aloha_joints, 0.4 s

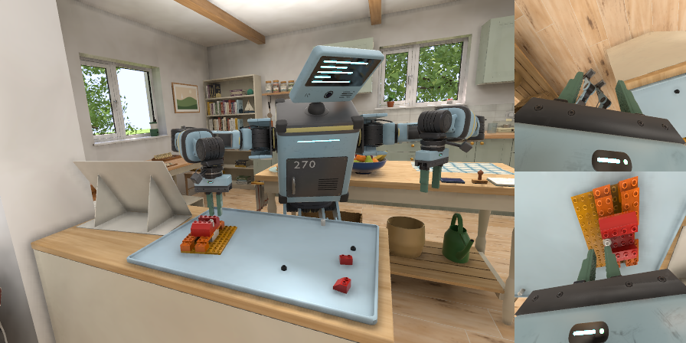R joints 130 69 -103 109 -86 88 -133, 467 -379 105, 0 0 -100, -12 -99 0, 17. L joints 123 69 -84 124 -83 98 -89, 409 320 152, 1 1 -100, 57 -82 0, 60. Torso joints 396. Base. Camera 1280 -174 407, -98 -8 -21, -7 100 -5
[2.145, 1.204, -1.467, 2.166, -1.448, 1.714, -1.561, 0.54, 2.275, 1.202, -1.792, 1.904, -1.501, 1.530, -2.330, 0.15, 0.396, 0.000, 0.000, 0.000]

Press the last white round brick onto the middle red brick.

[2.147, 1.204, -1.466, 2.166, -1.446, 1.715, -1.561, 0.54, 2.294, 1.043, -1.796, 2.089, -1.477, 1.495, -2.001, 0.25, 0.395, 0.000, 0.000, 0.000]
